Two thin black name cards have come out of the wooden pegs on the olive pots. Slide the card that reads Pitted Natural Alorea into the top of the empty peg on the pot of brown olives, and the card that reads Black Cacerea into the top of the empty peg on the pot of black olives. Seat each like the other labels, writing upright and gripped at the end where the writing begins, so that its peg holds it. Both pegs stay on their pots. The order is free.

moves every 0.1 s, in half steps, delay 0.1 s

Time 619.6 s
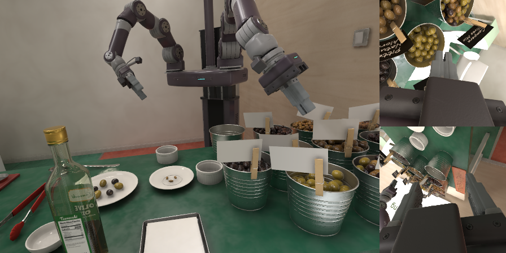C517 R446528479559568456494558581072e439434537 L569531367546578458545438436003e546452452

L500486500494532471500
L500482500492538464500
L500480500492542458500
L497480500491544455500
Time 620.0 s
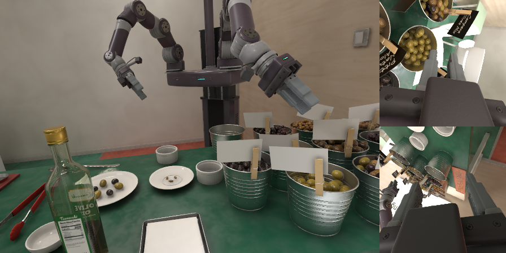C517 R446528479559568456493558581072e439434537 L569528367551564443514429431019e544450455

L496480499493544457500
L494482500496544456500
L494482500497544455500
L494480500497542455500
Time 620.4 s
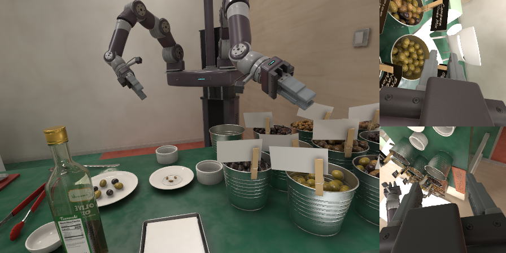C517 R446528479559568456493558581072e439434537 L568525366547546425468429437019e545450459

L494482500497540455500
L494482500498540453500
L492484503503540452500
L492484503505538451500
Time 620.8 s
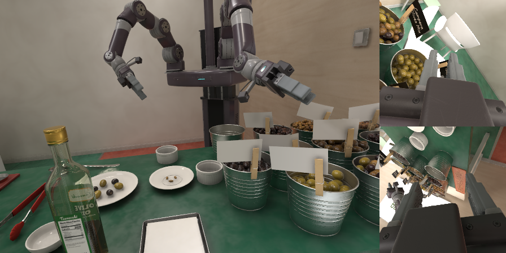C517 R446528479559568456494558581072e439434537 L567522366536531412429447453019e547451461

L493486505507538453500
L492486506507538453500
L492488509510536453500
L492488512514536454500
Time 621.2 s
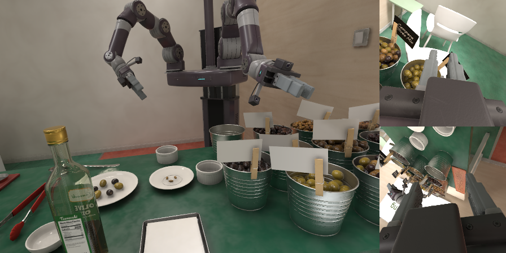C517 R446528479559568456494558581072e439434537 L565519367520526406405480474019e552449463

L491490516520534456500
L493490523525530463500
L491496537539518483500
L491506553551504502500
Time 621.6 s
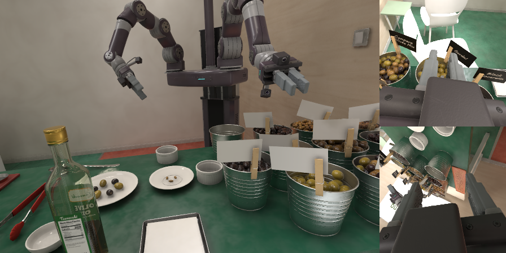C517 R446528479559568456493558581072e439434537 L563518371507538408401511497019e556443467

L493524553559496512500
L497542543560492513500
L500556530562492509500
L503562518560496502500
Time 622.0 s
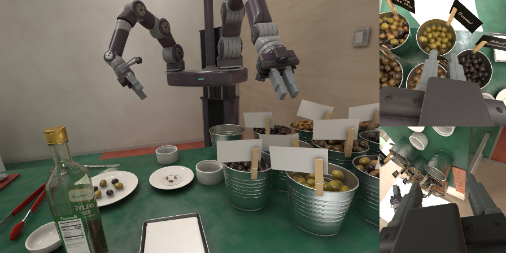C517 R446528480559568456494558581072e439434537 L562525381505573432400505498019e556435471

L507560514558504492500
L508556515553512482500
L508554509536512484500
L509554502521506489500
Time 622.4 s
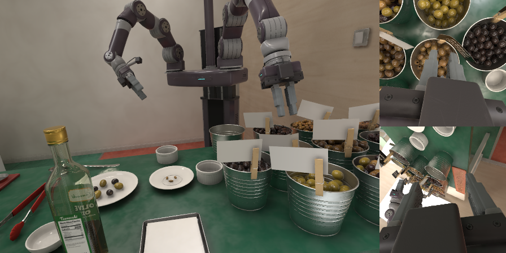C517 R446528479559568456494558581072e439434537 L564538383509594466401512506019e555443461

L505546497
L504534495501500498500
L503518497
hold
